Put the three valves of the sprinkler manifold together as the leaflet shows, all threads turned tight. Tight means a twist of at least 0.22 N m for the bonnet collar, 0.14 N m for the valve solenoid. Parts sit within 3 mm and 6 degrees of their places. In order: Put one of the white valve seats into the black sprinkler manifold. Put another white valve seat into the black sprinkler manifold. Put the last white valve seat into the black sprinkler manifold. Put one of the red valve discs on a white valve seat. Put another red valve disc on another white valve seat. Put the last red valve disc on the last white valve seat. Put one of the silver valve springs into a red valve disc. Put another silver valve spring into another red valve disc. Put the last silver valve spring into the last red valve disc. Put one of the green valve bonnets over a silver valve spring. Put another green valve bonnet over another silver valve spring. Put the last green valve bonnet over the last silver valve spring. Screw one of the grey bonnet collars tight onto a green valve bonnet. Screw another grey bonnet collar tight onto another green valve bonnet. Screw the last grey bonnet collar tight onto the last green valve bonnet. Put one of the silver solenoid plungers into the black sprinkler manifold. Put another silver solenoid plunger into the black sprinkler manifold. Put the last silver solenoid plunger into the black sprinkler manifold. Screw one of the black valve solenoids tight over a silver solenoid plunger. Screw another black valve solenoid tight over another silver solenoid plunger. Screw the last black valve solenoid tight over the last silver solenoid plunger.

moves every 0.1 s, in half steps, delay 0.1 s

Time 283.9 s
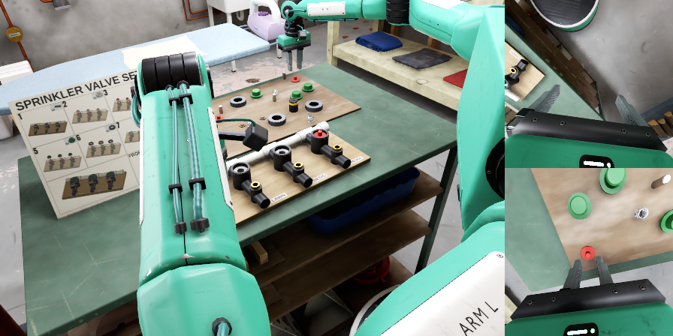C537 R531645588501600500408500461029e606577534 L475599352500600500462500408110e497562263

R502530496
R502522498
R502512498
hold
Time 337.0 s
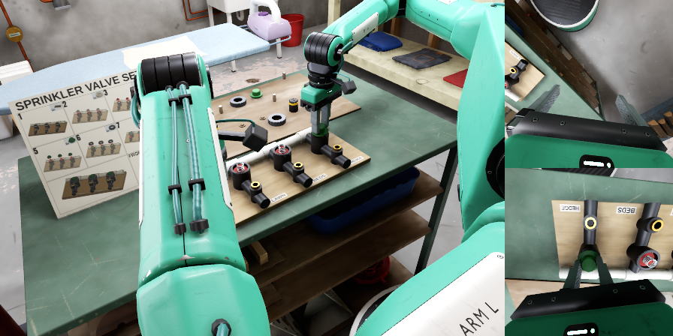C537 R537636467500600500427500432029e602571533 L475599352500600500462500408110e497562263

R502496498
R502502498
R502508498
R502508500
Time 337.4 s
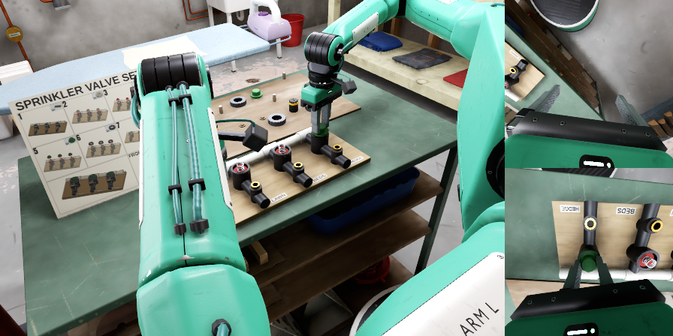C537 R537636467500600500427500432029e602571533 L475599352500600500462500408110e497562263

R502504500
R502502500500500500510
hold
hold
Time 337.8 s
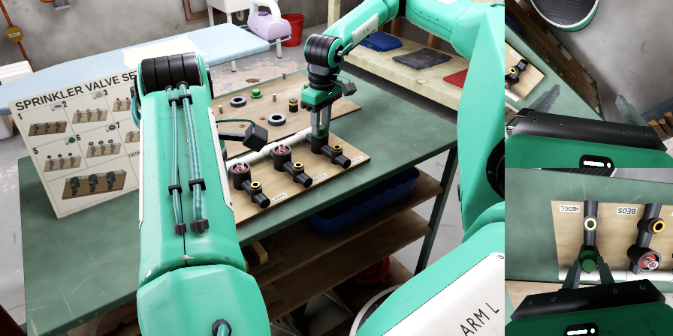C537 R537637467500600500427500432039e602571533 L475599352500600500462500408110e497562263

hold
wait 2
R502486502
R501474508
R504464526
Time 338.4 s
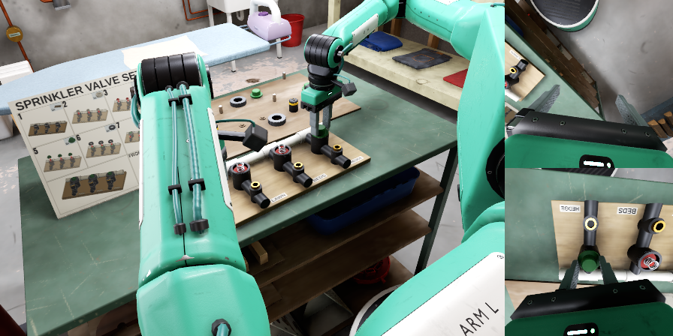C537 R537635467500600500427500432039e603571533 L475599352500600500462500408110e497562263

R503460551
R505470579
R506484601500500500503
R505498613e568502506
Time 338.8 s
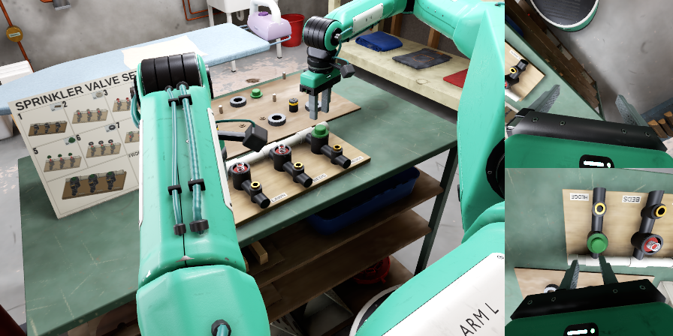C537 R537629478500600500427500432039e611570534 L475599352500600500462500408110e497562263

R505510619
R505514619
R507518619502500500504
R507520619
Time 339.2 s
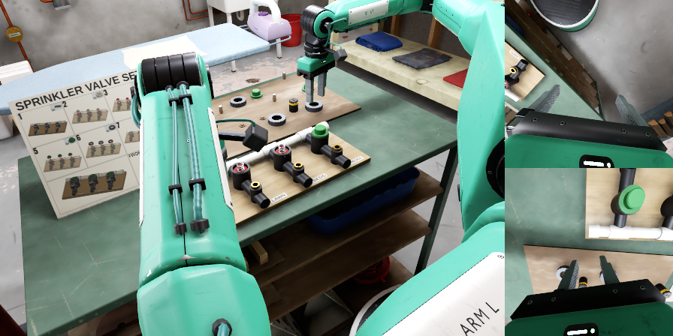C537 R539631507500600499427500432046e628572535 L475599352500600500462500408110e497562263

R505520619
R505520619
R505520619e506502499
R505520619e496498500
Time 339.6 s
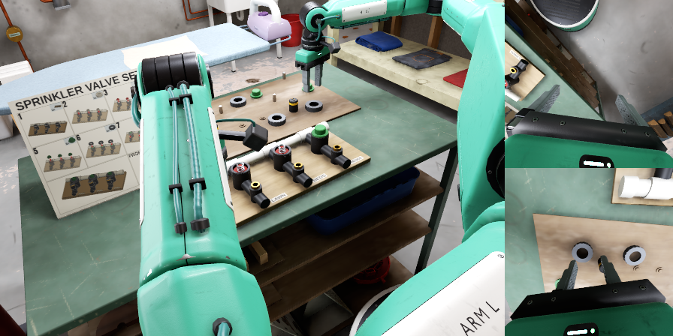C537 R540635530500600499427500431046e632574535 L475599352500600500462500408110e497562263

R503518615502500502503e488500501
R504516605
R504514589
R500508562
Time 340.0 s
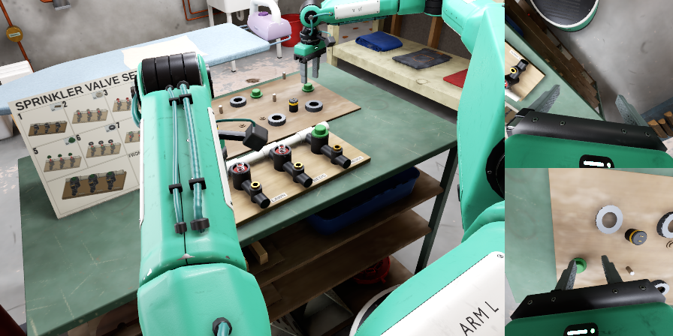C537 R541640555500600499427499431049e632574535 L475599352500600500462500408110e497562263

R499504536
R499500514
hold
hold
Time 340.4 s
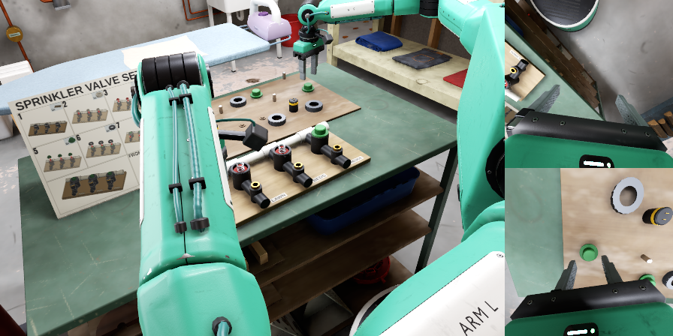C537 R541642565499600499427499432049e629574535 L475599352500600500462500408110e497562263

hold
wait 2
R500496496
hold
hold
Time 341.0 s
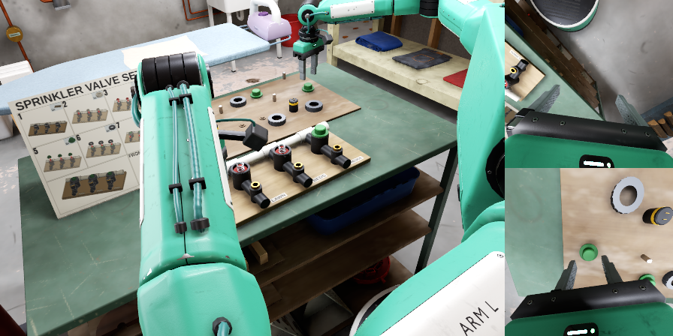C537 R541642565499600500427499431049e629574535 L475599352500600500462500408110e497562263

hold
R500502498
R500508498
R500520498
R502528498
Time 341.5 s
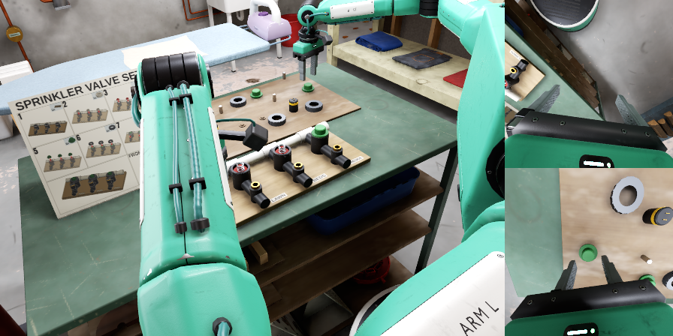C537 R541643565499600500427499432049e629575535 L475599352500600500462500408110e497562263

R502532498
R500530498
R500522496
R500512498
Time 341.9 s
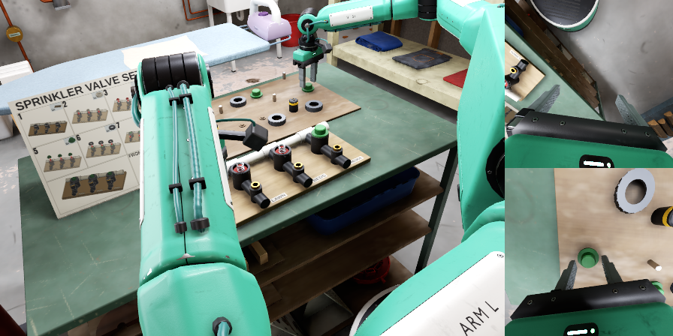C537 R541651565500600500427499432049e628577535 L475599352500600500462500408110e497562263

hold
hold
R502498498500500500472
hold
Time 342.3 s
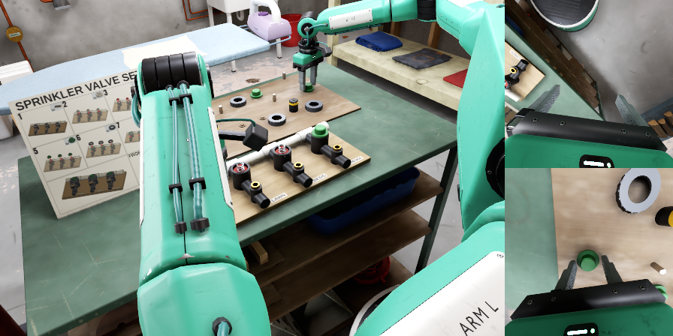C537 R541652565499600500427499432049e628577535 L475599352500600500462500408110e497562263

hold
hold
hold
hold
R500484498502500500490
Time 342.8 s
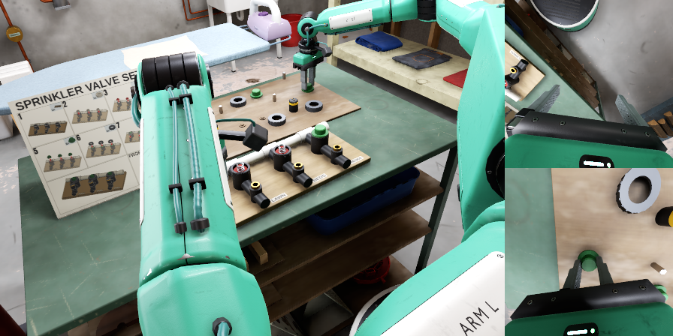C537 R541652565499600500427499432029e628577535 L475599352500600500462500408110e497562263

R500466496
R499442490
R498426478
R490426453e500478498
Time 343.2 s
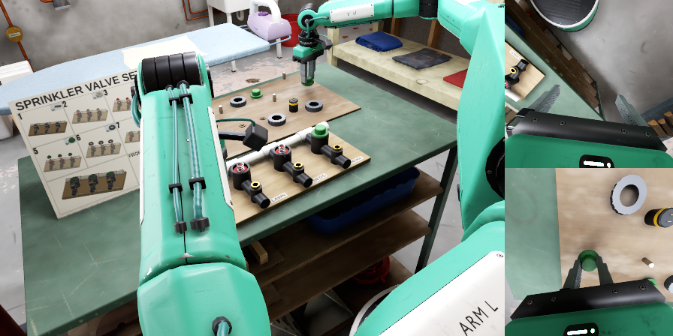C537 R540643563499600501427500432029e629576535 L475599352500600500462500408110e497562263

R483436428498500498500
R475456405
R470474389
R471484381
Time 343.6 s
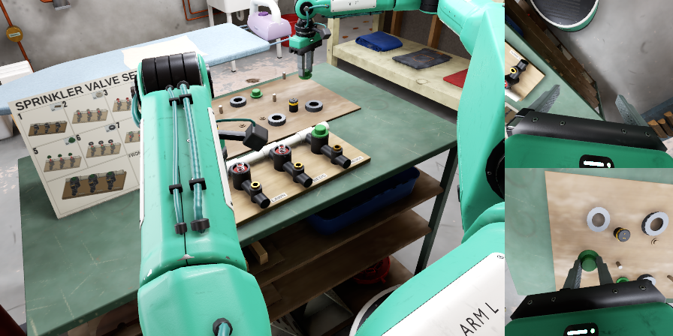C537 R536631546500600500427500432029e629572535 L475599352500600500462500408110e497562263

R472488377
R470488377e458492500
R469488379e446486497
R467488378e436484494
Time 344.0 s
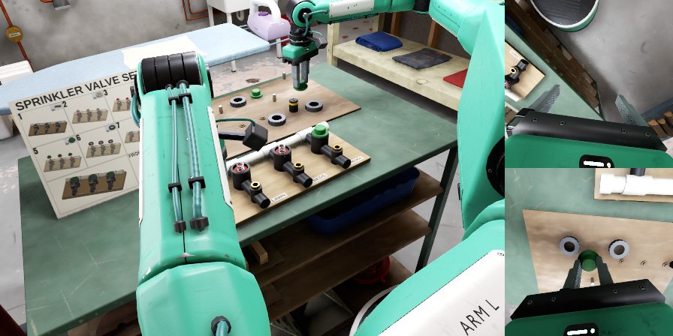C537 R529629520500600500427500432029e622571535 L475598352500600500462500408110e497562263

R469490379
R469486379
R471488379
R469490379
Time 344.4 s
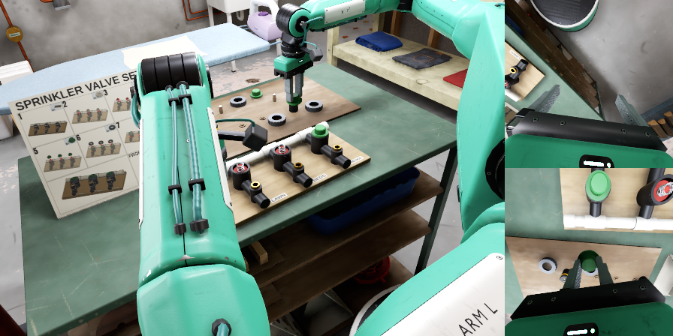C537 R521626490500600501427501432029e603568533 L475599352500600500462500408110e497562263

R469492379e410486473
R469496379e407486467
R471500383e403492459
R476508397e415502460
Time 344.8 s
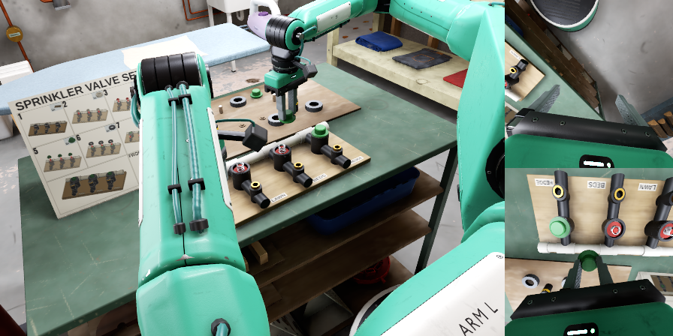C537 R514626467500600501427501432029e588565528 L475599352500600500462500408110e497562263

R480514418e431504463
R487516447
R495514469
R499506488
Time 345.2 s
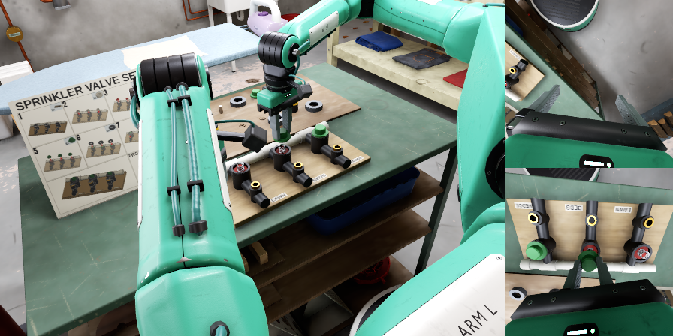C537 R510629451500600501427501432029e573566520 L475599352500600500462500408110e497562263

hold
R502498500
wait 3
R504500502
R504500504
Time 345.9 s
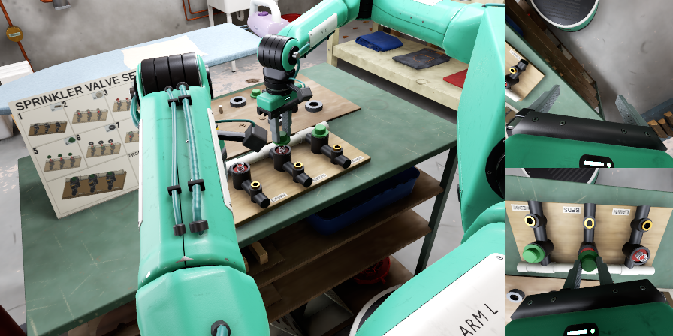C537 R510629450500600500427500432029e572566520 L475599352500600500462500408110e497562263

hold
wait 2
R502500500
R502504500
R502508500
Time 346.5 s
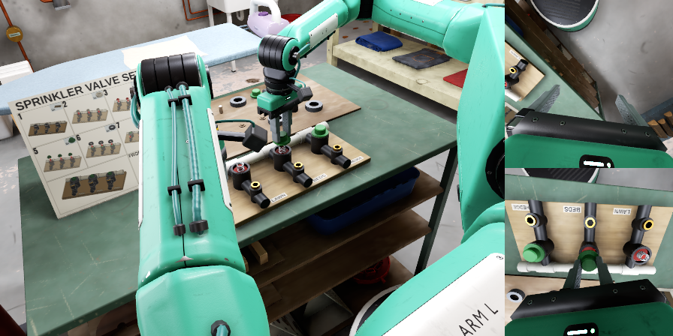C537 R510630451500600500427500432029e572567520 L475599352500600500462500408110e497562263

R502510500
R502510500
R502510500
R502510500
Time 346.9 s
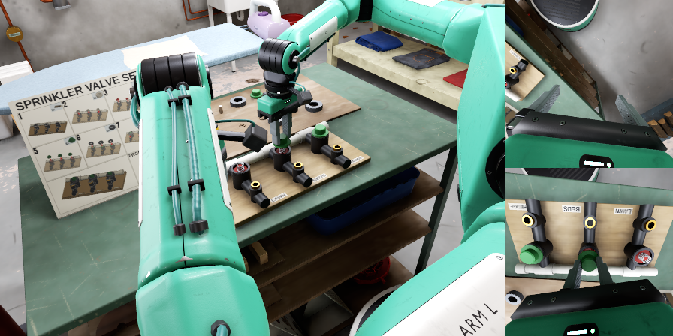C537 R510632451500600500427500432029e572568520 L475599352500600500462500408110e497562263

R502510500
R502508500
R502508500
R502508500
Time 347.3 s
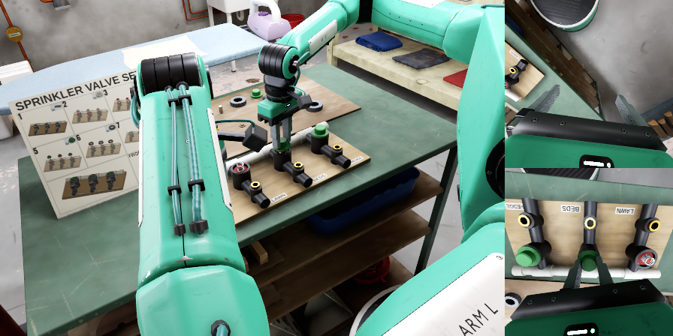C537 R510635451500600500427500432029e572569520 L475599352500600500462500408110e497562263

R502510500
R502506500
R502502500
R502500500500500500510
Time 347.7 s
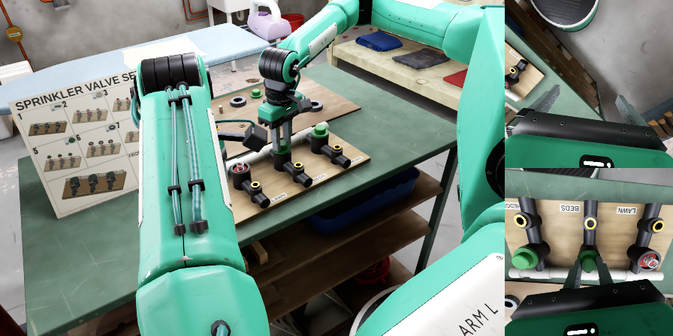C537 R510637451500600500427500432029e571570520 L475599352500600500462500408110e497562263

hold
hold
hold
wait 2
R502486502
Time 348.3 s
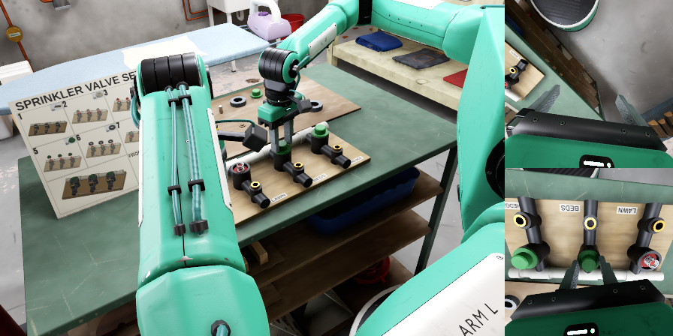C537 R510637451500600500427500432039e571570520 L475599352500600500462500408110e497562263

R501472508
R499464528500502502500
R495462552
R491472577500502500500
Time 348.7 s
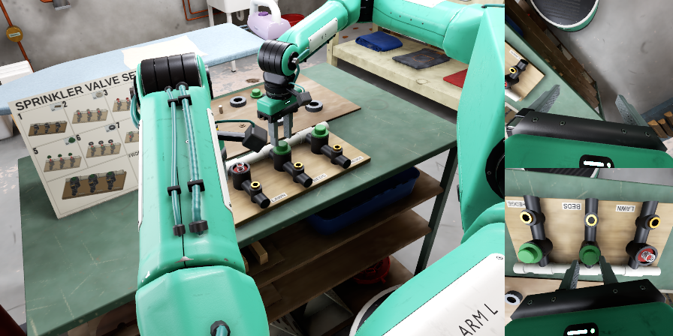C537 R510632454500600500427500432039e574568521 L475599351500600500462500408110e497562263

R487484599500502500503
R485498613500504500500e550498525
R485508617
R485512617
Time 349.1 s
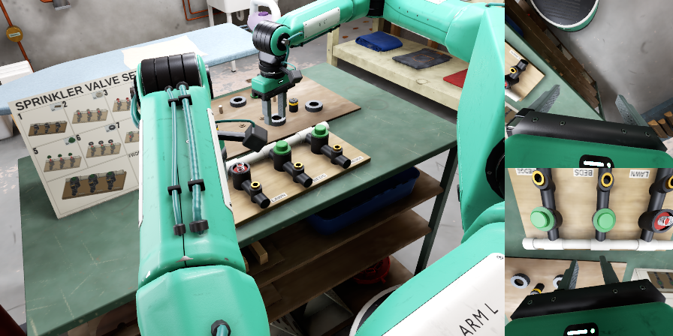C537 R507629474500600500425500434042e584567526 L475599352500600500462500408110e497562263

R485516619502502500503
R485516619502504500500
R485516617
R483516617502502500500
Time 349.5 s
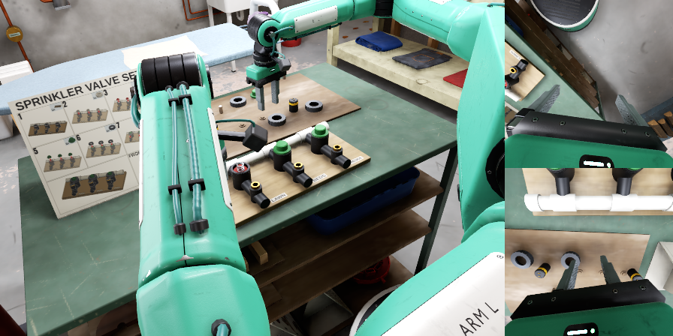C537 R503632500500600500424500435045e591570530 L475599352500600500462500408110e497562263

R483516617502504502503e498506500
R483518617
R483516617502502500500
R483516615502502500500
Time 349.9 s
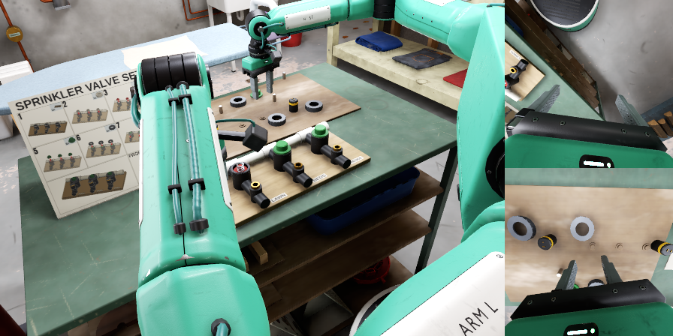C537 R499637530500600500423500436048e591573530 L475599352500600500462500408110e497562263

R483516613
R486514601502502500500
R488512587502504500500
R490506561
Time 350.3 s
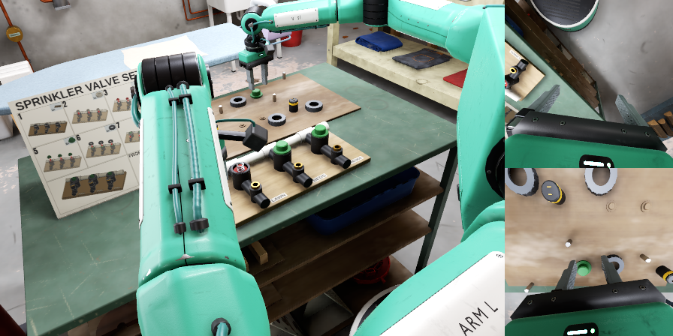C537 R496640551500600500422500437048e586575528 L475599352500600500462500408110e497562263

R493504535
R497500514
hold
hold
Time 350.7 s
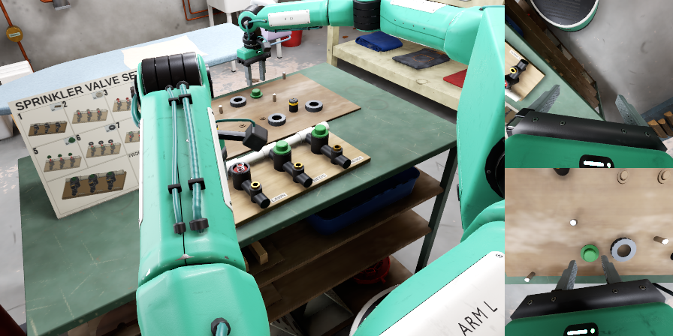C537 R495642561500600500421500438048e580577525 L475599352500600500462500408110e497562263

hold
hold
R500496498
R500496496
hold
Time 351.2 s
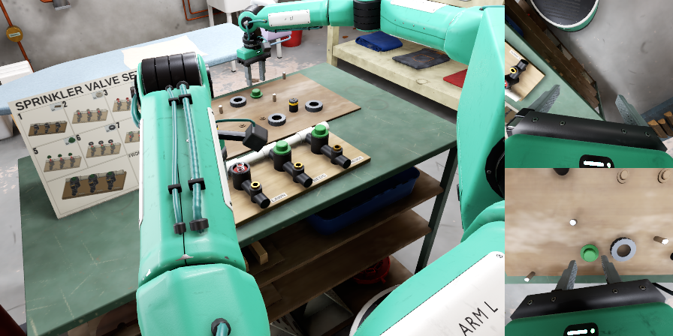C537 R494642561500600500421500438048e580576525 L475599352500600500462500408110e497562263

hold
hold
R500502498
R500510498
R500520498
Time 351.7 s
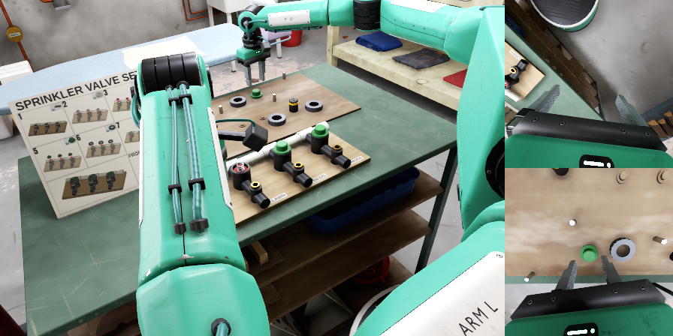C537 R494643561500600500421500438048e580577525 L475599352500600500462500408110e497562263

R502528500
R502532500
R500530500
R500522498
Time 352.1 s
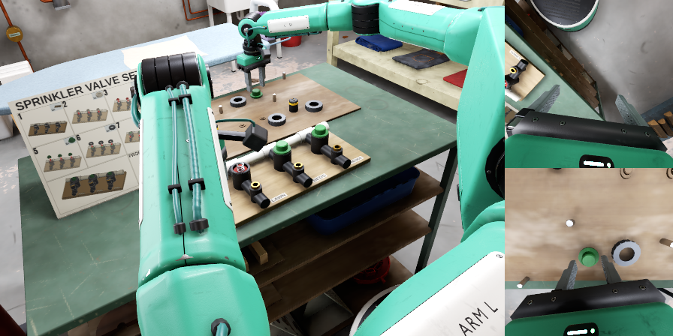C537 R494648561500600500421500438048e579579524 L475599352500600500462500408110e497562263

R502514496
R502504498
hold
hold
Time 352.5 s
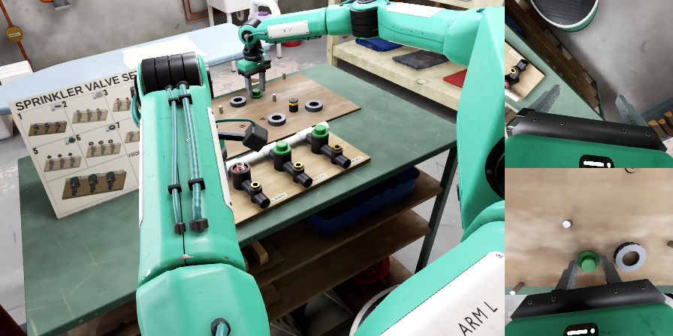C537 R494652561500600500421500438048e579581524 L475599352500600500462500408110e497562263

R502498498500500502473
hold
R502498498500500500500
hold
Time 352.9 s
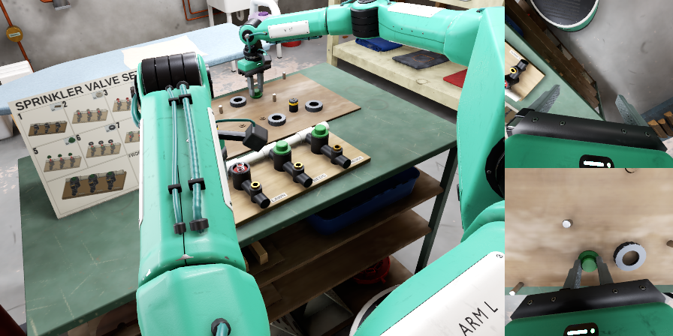C537 R494652561499600500421500438029e579581524 L475599352500600500462500408110e497562263

hold
hold
R502484498500500500490
R502468498
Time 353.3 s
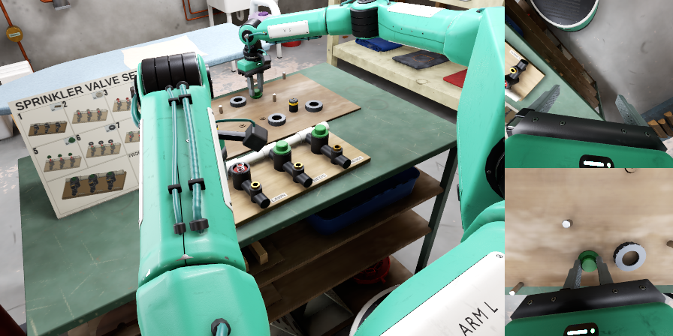C537 R494651561500600500421500438029e579581524 L475599352500600500462500408110e497562263

R503444492
R502428480
R500424458e510462505 Le498500504
R496436433e510464505
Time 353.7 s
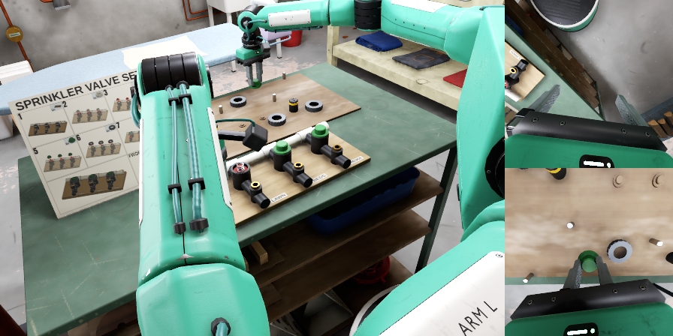C537 R494639558500600500421500438029e581576525 L475599352500600500462500408110e497562263

R495456407
R495474389
R493484381
R491488379
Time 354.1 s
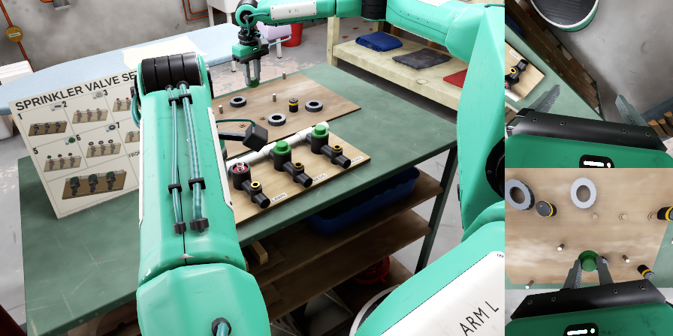C537 R492631537500600501421500438029e585570527 L475599352500600500462500408110e497562263

R491490379
R491490379
R492490377e465488483
R491490379498500500500
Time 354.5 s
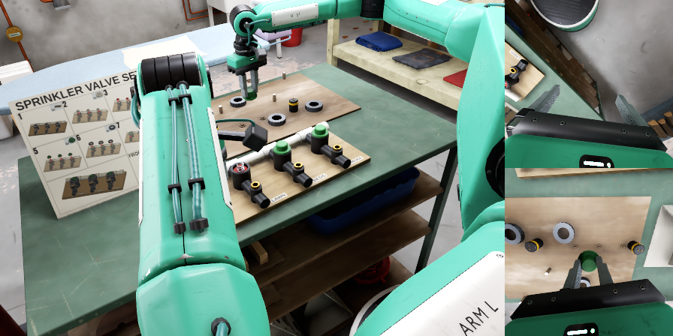C537 R490629511500600501421500438029e583569526 L475599352500600500462500408110e497562263

R492490377
R491490379
R493490381
R493490379
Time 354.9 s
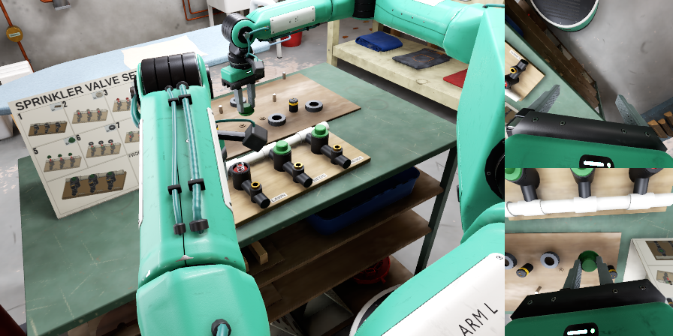C537 R487627484500600501421500438029e574567521 L475599352500600500462500408110e497562263

R491490379e445490461
R491492381e438490452
R493496381e440496450
R495500383e441498446
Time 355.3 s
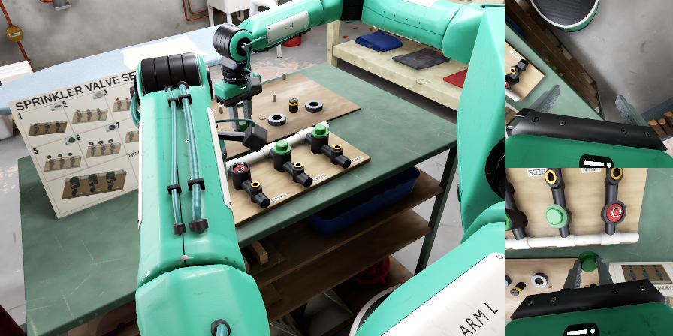C537 R485626454500600501421500439029e559564510 L475599352500600500462500408110e497562263

R496508399
R496514419
R497516445
R499514472
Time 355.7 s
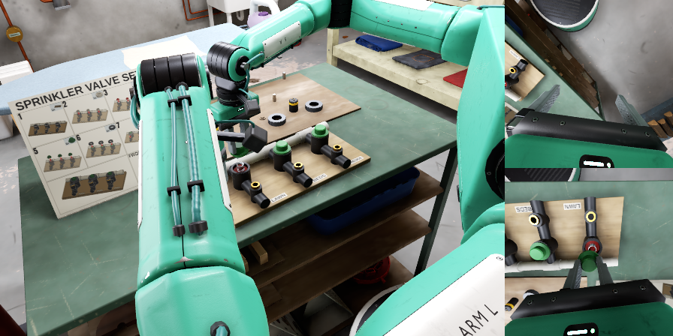C537 R483628436500600501421501438029e550565501 L475599351500600500462500408110e497562263

R501508490
hold
R504498500
hold
